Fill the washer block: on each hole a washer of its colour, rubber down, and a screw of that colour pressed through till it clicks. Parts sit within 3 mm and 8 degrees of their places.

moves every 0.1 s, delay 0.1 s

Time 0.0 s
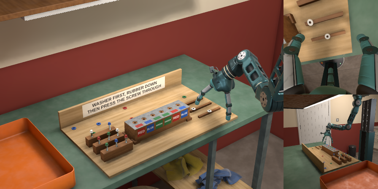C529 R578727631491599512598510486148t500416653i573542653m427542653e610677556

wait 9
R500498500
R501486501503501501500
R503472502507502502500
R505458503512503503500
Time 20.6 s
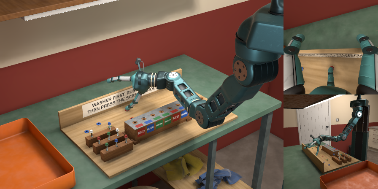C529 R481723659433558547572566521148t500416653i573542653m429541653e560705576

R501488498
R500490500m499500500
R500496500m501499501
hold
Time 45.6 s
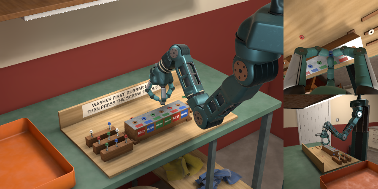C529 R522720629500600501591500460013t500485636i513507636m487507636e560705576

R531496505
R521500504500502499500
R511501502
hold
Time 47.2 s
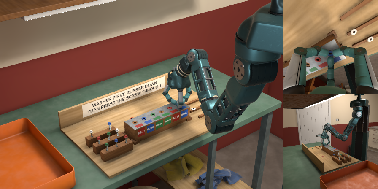C529 R537727631500600500589500455014t500484636i513508636m487507636e568709573

Ri504502500
Rt500498500
R501499501
R502495507500501500500
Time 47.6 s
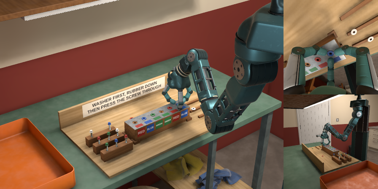C529 R537727631500600500589500455023t500480636i517510636m483510636e568709573

R504491517500502500500
R508493531500505500500
R511498544500507500500
R512504550500508500500
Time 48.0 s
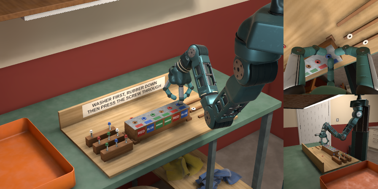C529 R539724638500600500588500452024t500480636i518510636m482510636e568705578

R512507550500509500500
R512511549501510500500
R512513548501509500500
R511515542501508500500
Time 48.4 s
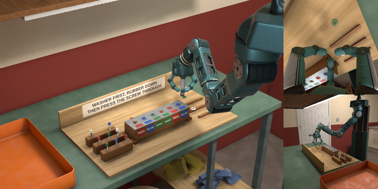C529 R544727659500600499581499441024t500480636i518510636m482510636e570696590

R508516534502506500500
R505515521
R502512511501502500500
R500507504
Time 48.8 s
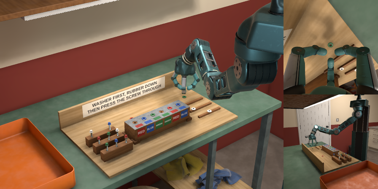C529 R548733673500600499576499435024t500480636i518510636m482510636e571688598

R500503501
hold
hold
R500510500
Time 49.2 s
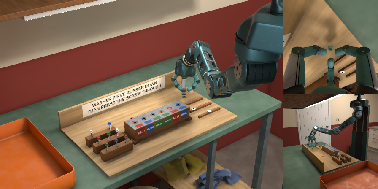C529 R548735674500600500575499434024t500480636i518510636m482510636e571687598

R500518500
R500519500
R500514501t500503500i498499500m502499500
R500508500t500505500i496498500m504498500
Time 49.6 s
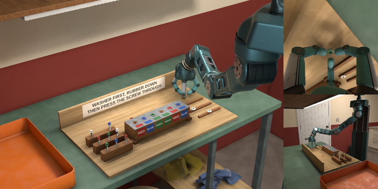C529 R548741674500600500575499434024t500480636i518510636m482510636e571688598

R500503500t500505500
Rt500504500i496498500m504498500
Rt500503500i496498500m504498500
R500502500t500498500i496498500m499500500
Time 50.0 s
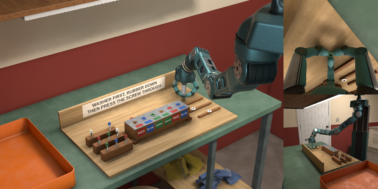C529 R548743674500600500575500434015t500485636i514508636m485508636e571688598

R500502500t500500499i499500499m501499499
Rt500502499i497498498m504498498
Rt500503498i497498497m505497497
Rt500503499
R500496500e500496500
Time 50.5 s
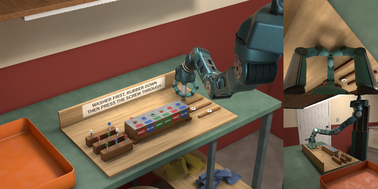C529 R549743674500600500575500434013t500486635i512507636m486508636e571688598

R500488500i496498497e500488500
R500479500e500481500
R500474500t500502499i497498498m503498499e500478500
R500474500e500479500
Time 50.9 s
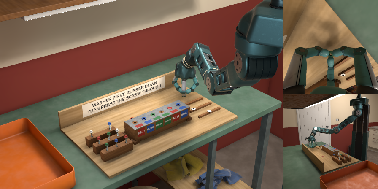C529 R549737675500600500575499434013t500486636i513507636m486508636e571683598

R500478500e500480500
R500486500e500481499
Re500488499
hold
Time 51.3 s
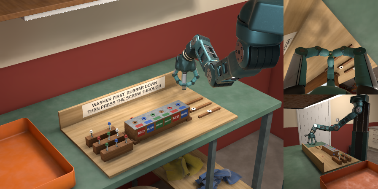C529 R549729675500600500575500434013t500486636i512507636m486508636e571675598

hold
hold
hold
R494497488500497500500
R487493475500494500500
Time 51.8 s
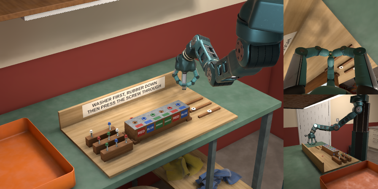C529 R549729674500600500575500434013t500486636i512507636m486508636e571674598

R480491462500489500500
R476489455500485500500t500503497m504498497
R475489453500482500500i496498498m505498497
R476489454499481500500
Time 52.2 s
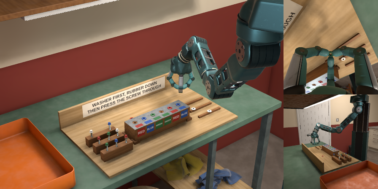C529 R541726661500600501584500445013t500486636i512507636m486508636e569684588

R477490455499481500500m505498497
R477490455499480500500m505498497
R476490454499480500500m505498497
R475491454499481500500
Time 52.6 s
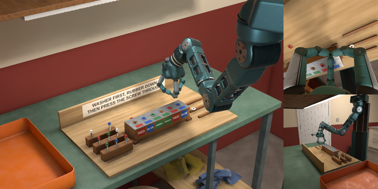C529 R531721642500600501596500471013t500486636i512507636m486508636e566691578

R477493457499484500500
R480494462499488500500
R485498472499493500500
R491501482499496500500t500503498i497498498m504498497
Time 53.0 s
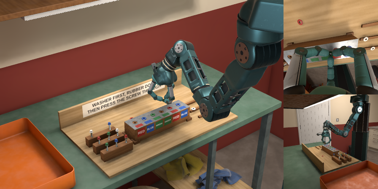C529 R521718624500600501600500494013t500486636i512507636m486508636e562695571

R496502492t500502499i498498499m504499498
Rm504499498
Rm504499498
Rm504499498
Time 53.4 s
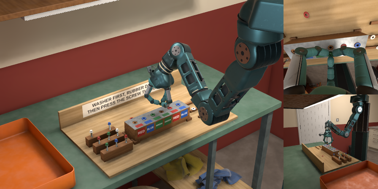C529 R518718619500600500600500497013t500485636i512507636m486508636e562696569

R500501500
R500507500
R501514499
R501516499
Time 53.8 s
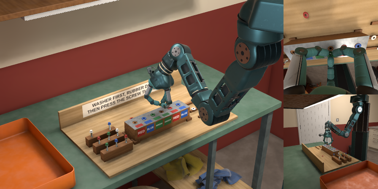C529 R518720619500600500600500497013t500485636i512507636m486508636e562696568

R500515500
R500511500
R500508500i498499499m503499498
R500504500t500501500i499500500m501500500
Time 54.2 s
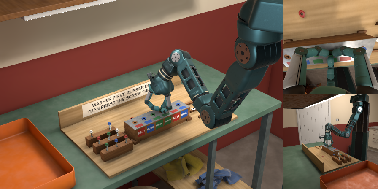C529 R519725619500600500600500497013t500485636i512507636m486508636e563697566

R500502500t500499500i501500500m499500500
Rt500498500i501501500m499501500
Rt500497500i502501500m498501500
Rt500495500i505503500m496502500
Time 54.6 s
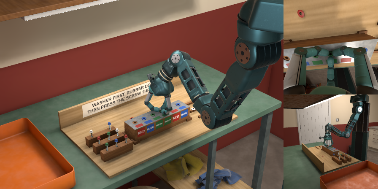C529 R519727619500600500600500497014t500485636i513507636m486508636e563698565

hold
hold
R493494502
R484488505500502500500
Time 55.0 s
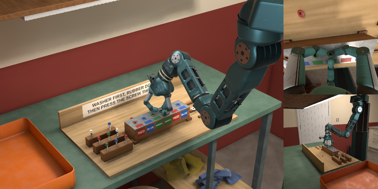C529 R519727619500600500600500497023t500480636i517510636m483510636e563698565

R469490511500504500500
R457497515500506500500
R451506517500508500500
R452513516500508500500
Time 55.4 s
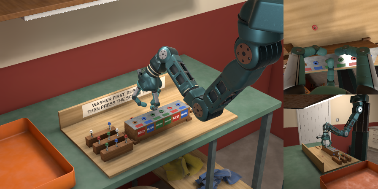C529 R504724624501600500600499490024t500480636i518510636m482510636e556693571

R461520513501507501500
R471523510501505501500
R483521506501503501500
R492516503501502501500
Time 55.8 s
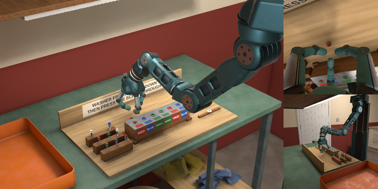C529 R489732629501600499598499482024t500480636i518510636m482510636e547686575

R498509501
hold
hold
R501510501
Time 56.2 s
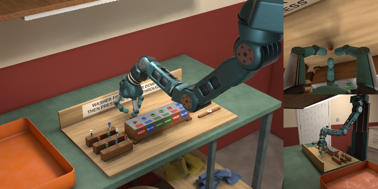C529 R488735630500600500598500480024t500480636i518510636m482510636e546686575

R500519501
R500519501
R500513501t500503500i498499500m502499500
R500508500t500505500i496498500m504497500
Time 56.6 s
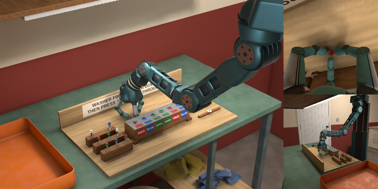C529 R488742630500600500598500480024t500480636i518510636m482510636e546686575

R500504500t500505500
R500502500t500504500i496498500m504498500
R500502500t500504500i496498500m504498500
Rt500499500i496498500m504498500
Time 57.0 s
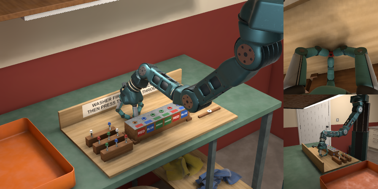C529 R488743630500600500598500480014t500486636i514508636m486508636e546686575

Rt500500499i499500499m501499499
Rt500502498i497498497m504498497
Ri496498497
R500500499
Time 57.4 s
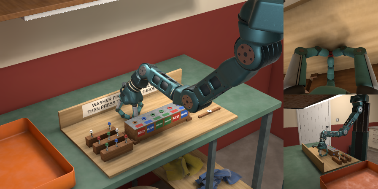C529 R488743630500600500598500480013t500485636i513507636m487508636e546686575

R501488497i497498498
R501475493t500503499i496498498m504498498
R502463482500497500500t500503498m504497497
R504459470500494500500
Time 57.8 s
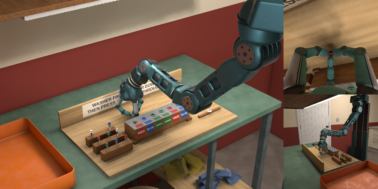C529 R488736628500600500598500481013t500485636i512507636m487508636e547687574

R506461460500492499500
R506467454499491499500
R506476455499492499500
R505485459499494500500
